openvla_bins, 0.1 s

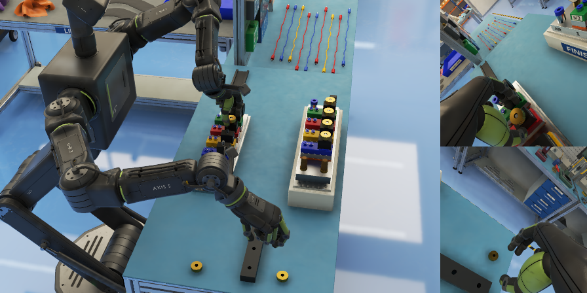R 98 207 1333, 4 78 62, 98 10 -19, 41, tips 15 19 124, 24 74 125, 6 75 125, -10 40 66, -22 39 59. L 32 -87 1743, 5 78 62, -42 58 -69, 39, tips 15 -20 125, 24 -74 125, 7 -74 125, -10 -40 66, -21 -39 60. Base. Camera 1122, -3 -79 -62

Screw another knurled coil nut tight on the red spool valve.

128 128 128 128 128 128 108 128 128 128 128 128 128 128 128 128 128 128 128 128 128 128 128 128 128 127 110 113 105 128 128 128 128 128 128 128 128 128 128 128 128 128 128 128 128 128 128
